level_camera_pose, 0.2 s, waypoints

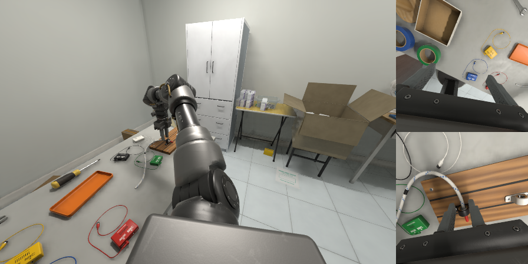R -206 429 733, 0 100 0, 41 0 91, 28. L -470 195 -4, 0 100 0, 14 0 99, 110. Base. Head -82 28. Camera 1266, 0 47 88, 100 0 0
R448607433500600500541500591028 L383549249500600500514500599110 B500500500 E500500

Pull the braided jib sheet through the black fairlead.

R453604431500600500541500591029
